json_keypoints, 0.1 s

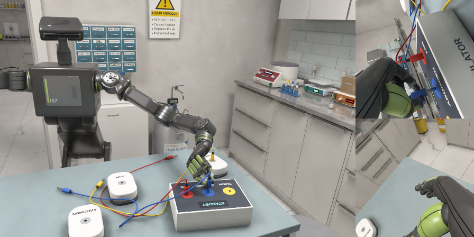R 468 -153 366, 43 69 -58, 66 -68 -32, 96, tips 15 -12 123, 21 106 124, 4 106 125, -13 107 122, -28 104 102. L 618 599 111, 79 39 -47, -44 90 0, 3, tips 17 -34 124, 17 -59 125, 7 -44 66, -10 -42 58, -21 -41 53. Base. Camera 1367 416 608, -93 9 -35, 9 100 3
{"right": {"points": [416.5, -235.9, 434.7, 430.0, -113.3, 384.3, 506.6, -191.9, 346.8], "thumb": [14.9, -12.1, 123.1], "index": [21.1, 105.7, 124.2], "middle": [3.9, 106.3, 125.3], "ring": [-12.6, 106.7, 121.6], "little": [-28.2, 104.4, 102.2]}, "left": {"points": [522.6, 552.3, 167.2, 612.9, 609.2, 111.2, 622.8, 588.9, 111.1], "thumb": [17.4, -34.3, 124.2], "index": [16.7, -59.3, 125.2], "middle": [6.8, -44.5, 65.6], "ring": [-9.7, -42.0, 58.2], "little": [-21.4, -41.2, 53.0]}, "base": [0.0, 0.0, 0.000]}

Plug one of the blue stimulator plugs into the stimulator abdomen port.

{"right": {"points": [416.6, -236.0, 434.6, 430.1, -113.3, 384.2, 506.7, -192.0, 346.8]}, "left": {"points": [521.7, 553.8, 159.4, 612.6, 609.5, 103.3, 621.3, 591.5, 103.3], "thumb": [19.2, -53.6, 117.3], "index": [19.1, -40.8, 118.1], "middle": [6.8, -44.5, 64.0], "ring": [-10.7, -42.8, 56.6], "little": [-21.2, -41.2, 51.4]}}
